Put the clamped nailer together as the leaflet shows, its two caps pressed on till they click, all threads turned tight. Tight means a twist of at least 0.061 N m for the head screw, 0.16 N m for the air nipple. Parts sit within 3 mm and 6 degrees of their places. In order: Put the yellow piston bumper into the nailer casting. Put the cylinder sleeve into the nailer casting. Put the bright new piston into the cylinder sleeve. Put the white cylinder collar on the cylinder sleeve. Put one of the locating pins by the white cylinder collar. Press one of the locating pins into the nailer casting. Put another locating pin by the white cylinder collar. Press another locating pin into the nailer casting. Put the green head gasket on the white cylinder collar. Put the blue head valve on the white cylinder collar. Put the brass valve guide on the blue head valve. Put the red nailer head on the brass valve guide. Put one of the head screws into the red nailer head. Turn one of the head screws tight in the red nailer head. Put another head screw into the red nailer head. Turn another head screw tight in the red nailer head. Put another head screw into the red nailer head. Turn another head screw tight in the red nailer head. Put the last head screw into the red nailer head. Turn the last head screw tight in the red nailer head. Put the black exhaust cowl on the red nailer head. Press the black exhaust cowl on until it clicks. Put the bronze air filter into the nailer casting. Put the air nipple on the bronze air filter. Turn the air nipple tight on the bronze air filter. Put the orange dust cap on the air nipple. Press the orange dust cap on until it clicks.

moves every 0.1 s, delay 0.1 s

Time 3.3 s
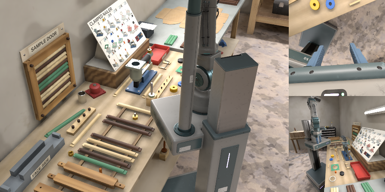C536 R575737659501600499562500579062e563621592

R461540502500481500500
R461541502500481500500
R461541502500481501500
R462540501500481501500e473517531
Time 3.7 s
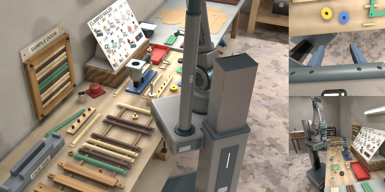C536 R559754660501600500538500593062e551625605

R462540502500481500500
R463542502501482500500
R467544502501484501500
R477540501500489501500
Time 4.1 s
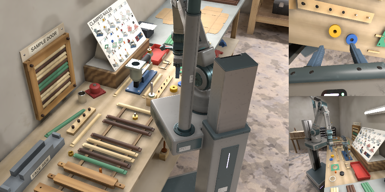C536 R543772660501600500512500599062e540634618

R487533501500494501500
R495518501
R499506500
hold
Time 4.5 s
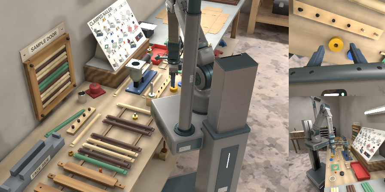C536 R538783661500600500503500600062e537642630

R500500500500500500500
R501501500
R503510499
R506520497500500500495
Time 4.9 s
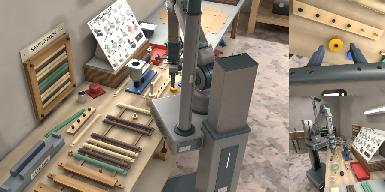C536 R538784660500600500503500600062e537642630

R505524498
R503519499
R500511499
hold
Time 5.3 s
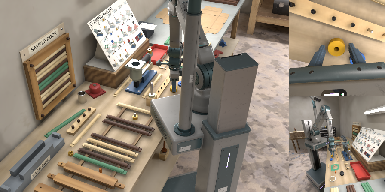C536 R540792660500600500503500600057e540648638

R500500500
hold
R501500500500499500460
R500500500500499500460
R500500500500500500460
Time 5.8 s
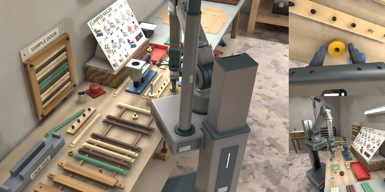C536 R540793660500600500502500600042e540648639

R500500500500501500490
R500500500500500500490
R500500500500500500490
hold
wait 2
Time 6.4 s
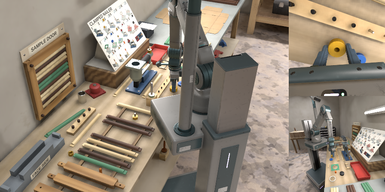C536 R540793660500600500503500600042e540649639

hold
R500485500
R499469500e490478469
R493457500500501500500
R484453502500503500500
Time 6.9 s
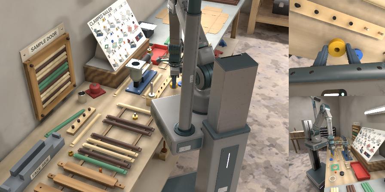C536 R539782660500600500503500600042e537641629

R475453504500505499500
R468456503500507499500
R463460503500508500500
R461462504500508500500
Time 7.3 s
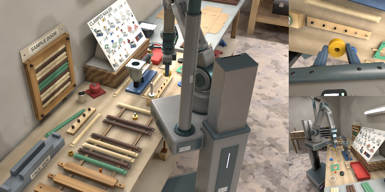C536 R529765661500600500511500599042e533634614

R459464505500508500500
R457466505500509500500
R454471505500510500500
R451477505500511500500e481505489
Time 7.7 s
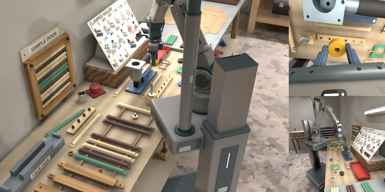C536 R511750662500600500524500597042e530631602

R448487505500511500500e474511494
R449497505500510501500e472516499
R462508504500508501500
R478515503500505501500
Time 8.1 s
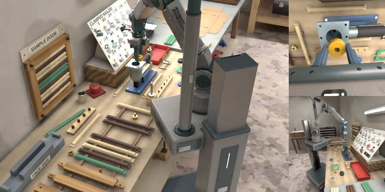C536 R490746664501600500538500593042e520635599

R491513502
hold
R500500500500500500500
hold
